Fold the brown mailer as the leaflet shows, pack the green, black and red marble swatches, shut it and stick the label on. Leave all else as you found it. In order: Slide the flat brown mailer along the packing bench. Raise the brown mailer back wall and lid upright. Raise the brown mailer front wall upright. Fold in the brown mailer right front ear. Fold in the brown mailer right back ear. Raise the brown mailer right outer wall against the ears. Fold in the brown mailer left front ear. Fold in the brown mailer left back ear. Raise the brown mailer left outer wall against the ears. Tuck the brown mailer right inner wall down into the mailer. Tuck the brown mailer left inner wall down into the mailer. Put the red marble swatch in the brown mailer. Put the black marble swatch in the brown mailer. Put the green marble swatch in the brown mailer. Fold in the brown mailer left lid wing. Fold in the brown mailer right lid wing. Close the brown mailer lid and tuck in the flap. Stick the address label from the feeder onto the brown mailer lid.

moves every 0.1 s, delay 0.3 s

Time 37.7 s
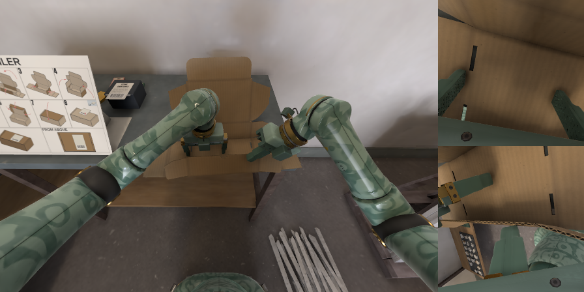C552 R525603316440579508580560507000e597598265 L490616334499599514600500508110e435587289 E500552

R510509477e507506467
R518512478e512501467
R528513481e515497465
R535512490e516494471
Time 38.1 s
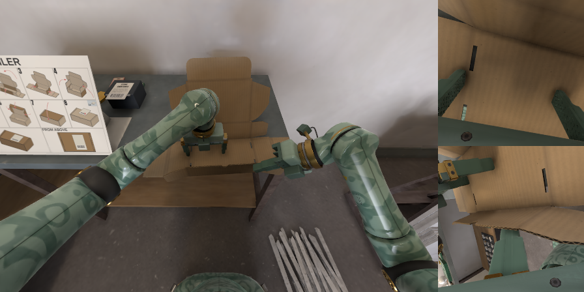C552 R529605306428568516569572506000e599606243 L490616334499599514600500508110e435587289 E500552

R536511502e515492484
R524508517498499500500e510493508
R509503529497497499500e503494532
R503500537495494499500e501490547
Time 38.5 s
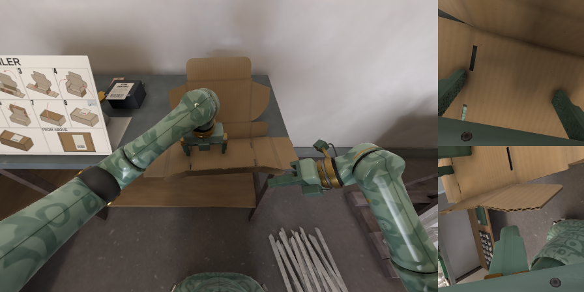C552 R539609300428568516569572506000e604605232 L490616334499599514600500508110e435587289 E500552

R501500540493493499500e499486553
R491500540492493499500e490486555
R479499535493493499500e480489551
R468499524496496499500
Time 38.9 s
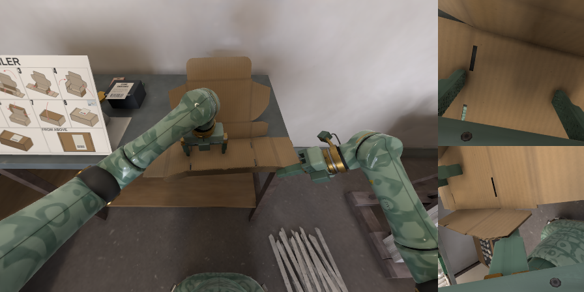C552 R546611311428568508569572506000e607601243 L491616334499599514600500508110e435587289 E500552

R462500513
R464500500
R469500491e484510499
R477500487
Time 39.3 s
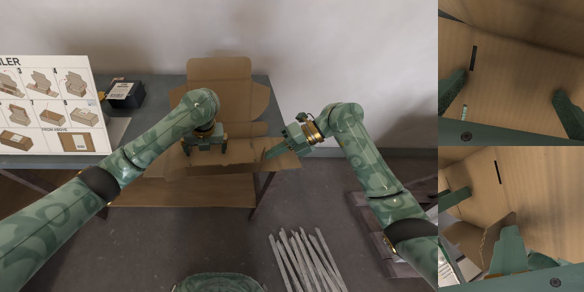C552 R538611325428569494569572506000e599596265 L490616334499599514600500508110e435587289 E500552

R488500490
R505501503
R520500515
R529500517
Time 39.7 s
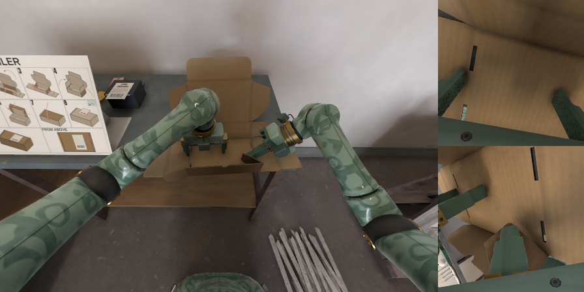C552 R524611322428570495569572506000e593600265 L491616334499599514600500508110e435587289 E500552

R533500513e512492502
R537498516e512490504
R537497522e510485510
R534497533e503481520
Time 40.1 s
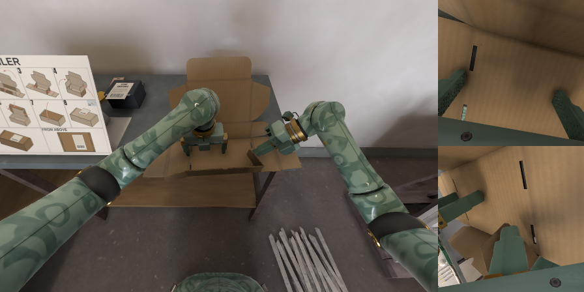C552 R533611327428569495569572506000e597596267 L490616334499599514600500508110e435587289 E500552

R529497542e493479530
R521498548
R514499550
R503500543
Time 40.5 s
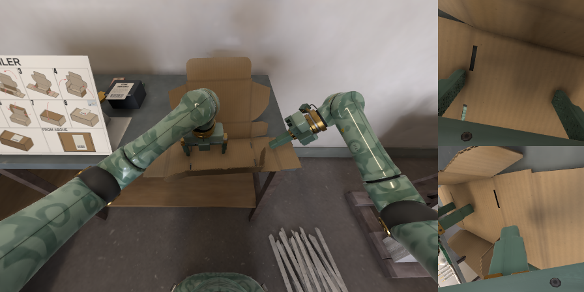C552 R549610339428569494569572506000e598588276 L490616334499599514600500508110e434587289 E500552

R495501537
R489502533
R474503521
R460504506501500498500
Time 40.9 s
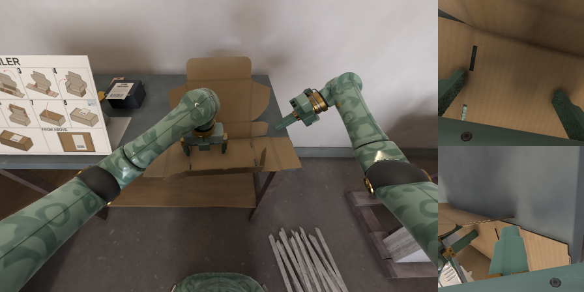C552 R554610357427569494568573506000e590578289 L490616334499599514600500508110e435587289 E500552

R473504489
R494502474
R507501465
R508501461500501501500
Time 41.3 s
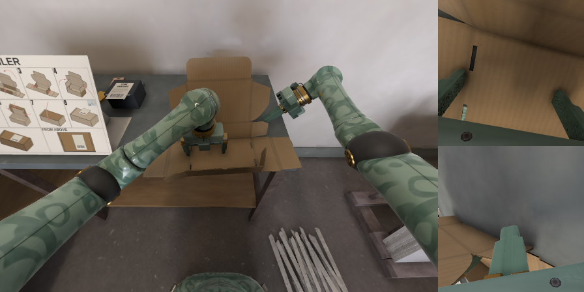C552 R543611365428569494569572506000e579569297 L491616334499599514600500508110e435587289 E500552

R499503460503504501500e524535458
R486502461508508501500e515539452
R474501469510510502500e502536456
R465500479510510502500e488530467
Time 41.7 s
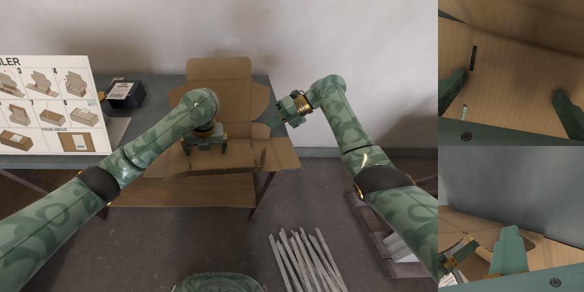C552 R543611350428570497570572506000e592589279 L490616334499599514600500508110e435587289 E500552

R463500492506507501500e480519486
R467500503e479507503
R475500509
R484500509
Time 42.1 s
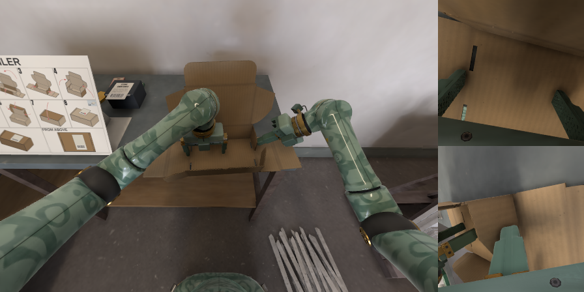C552 R531611338429568518570571506000e588602265 L490616334499599514600500508110e435587289 E500552

R504500499
R522501489
R532501490
R535500494500500501500e520499487
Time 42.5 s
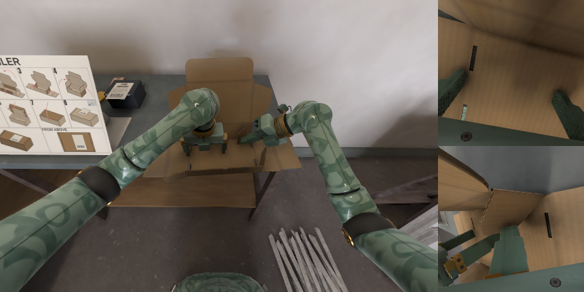C552 R522611341429568519569572506000e585602267 L491616334499599514600500508110e435587289 E500552

R536500492501501504500
R536499487501503508500
R538498480501505512500e519506462
R540498474502506514500e515509453
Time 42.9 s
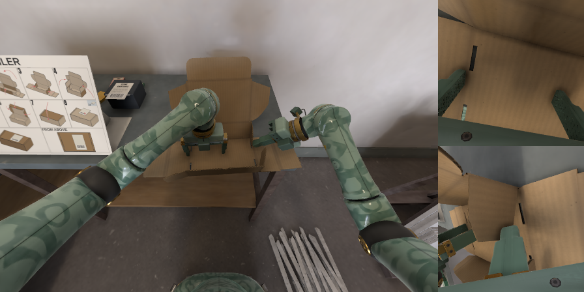C552 R536611336428566519568573506000e594602260 L491616334499599514600500508110e435587289 E500552

R537500467503506515500e509510447
R531501462503506516500e502509443
R527504461502506516500e496507444
R524509465502506514500e490505451
